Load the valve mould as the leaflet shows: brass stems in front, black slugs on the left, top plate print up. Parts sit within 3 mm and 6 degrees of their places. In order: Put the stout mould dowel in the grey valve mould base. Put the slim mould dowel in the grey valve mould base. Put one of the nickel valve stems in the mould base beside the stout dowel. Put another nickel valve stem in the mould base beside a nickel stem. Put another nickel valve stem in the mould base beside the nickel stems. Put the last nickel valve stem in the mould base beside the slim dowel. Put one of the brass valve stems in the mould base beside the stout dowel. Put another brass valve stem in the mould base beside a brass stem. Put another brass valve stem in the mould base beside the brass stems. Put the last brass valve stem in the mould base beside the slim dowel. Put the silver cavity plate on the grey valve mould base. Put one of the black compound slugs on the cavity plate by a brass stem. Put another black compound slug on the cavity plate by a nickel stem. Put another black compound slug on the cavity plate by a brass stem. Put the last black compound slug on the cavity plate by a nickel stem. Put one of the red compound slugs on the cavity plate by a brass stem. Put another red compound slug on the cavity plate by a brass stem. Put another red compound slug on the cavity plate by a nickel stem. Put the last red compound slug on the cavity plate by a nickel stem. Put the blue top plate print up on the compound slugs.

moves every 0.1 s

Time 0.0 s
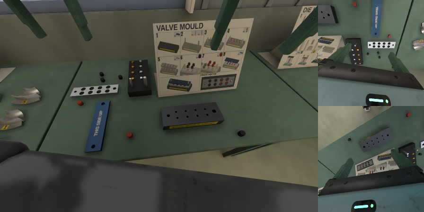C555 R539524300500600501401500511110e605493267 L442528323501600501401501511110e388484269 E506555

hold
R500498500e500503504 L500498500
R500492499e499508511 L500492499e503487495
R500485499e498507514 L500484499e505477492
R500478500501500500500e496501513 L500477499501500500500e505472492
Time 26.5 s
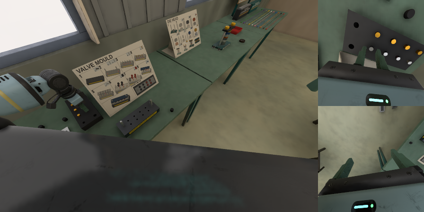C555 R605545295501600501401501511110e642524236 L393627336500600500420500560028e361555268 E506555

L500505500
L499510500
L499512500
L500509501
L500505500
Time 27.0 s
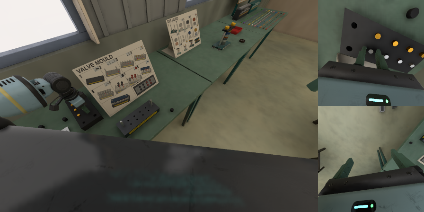C555 R605545295501600501401501511110e642524236 L393631336500600500420500560028e361556268 E506555

hold
hold
L500500500500500500472
hold
hold
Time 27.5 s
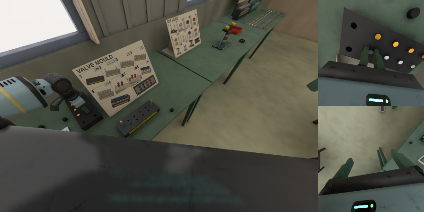C555 R605545295501600501401501511110e642524236 L393632336500600500420500560015e361556268 E506555

hold
hold
hold
L501492500
L501483500
L500474500
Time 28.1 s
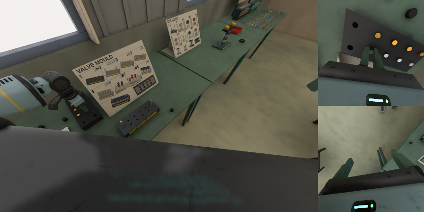C555 R605545295501600501401501511110e642524236 L394628336500600500420500560012e361555268 E506555

L500469500
L503459499
L509453496
L521458491
L534471486
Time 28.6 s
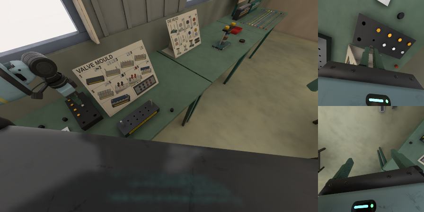C555 R605545295501600501401501511110e642524236 L396609334500600500420500560012e359550266 E506555

L545487487
L550500490e511506522
L553506496e516511529
R500500500 L554506502e522515534
L554507505
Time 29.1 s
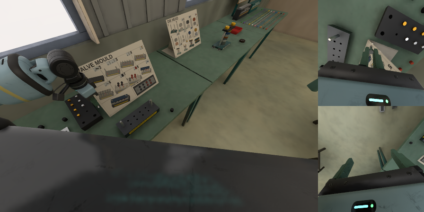C555 R604545295501600501401501511110e642524236 L425605329499600500420500560012e367555279 E506555

L553506508
L553507510
L553506511
L552506512
L552507512
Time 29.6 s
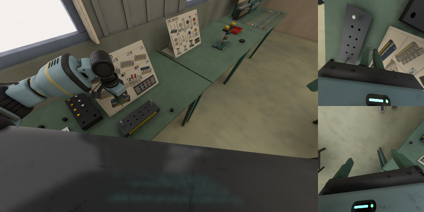C555 R604545295501600501401501511110e642524236 L453609335499600499420500560012e386563298 E506555

L552509512e543508527
L550512512500500499500e543507523
L544518511e539509516
L535524508
L520523504
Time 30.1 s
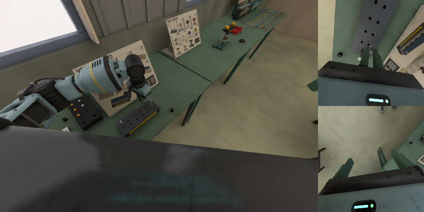C555 R604545295501600501401501511110e642524236 L476615340500600499420500560012e408568308 E506555

L507518501
L500509501
hold
hold
hold
L499502500
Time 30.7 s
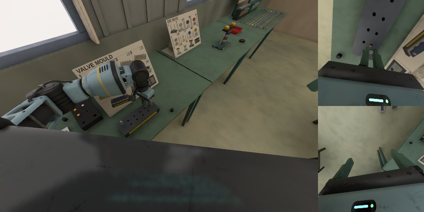C555 R604545295501600501401501511110e642524236 L480622341500600500420500560012e410571308 E506555

L498504500
L499507500
L500509500
L500506499
hold
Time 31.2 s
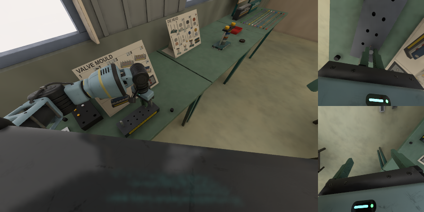C555 R605545295501600501401501511110e642524236 L480625341500600500420500560012e410572307 E506555

L500500500
hold
L500501500
L500507500
L500513500500500501500
L500514499
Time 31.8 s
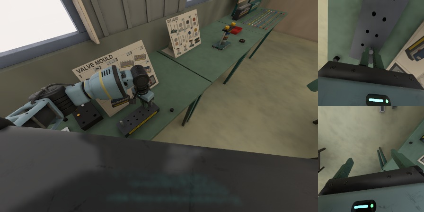C555 R605545295501600501401501511110e642524236 L480628341500600499420500560012e410573307 E506555

L500511500
L500507500
L500504500500500500510
L500502500500500500509
hold
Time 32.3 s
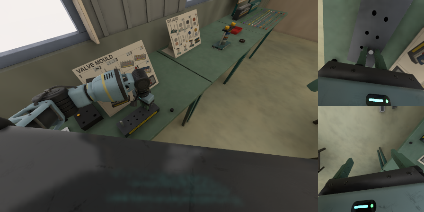C555 R605545295501600501401501511110e642524236 L480632341499600500420500560021e411575307 E506555

hold
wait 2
L500490500
L498478499
L488468497
L475465493500501500503
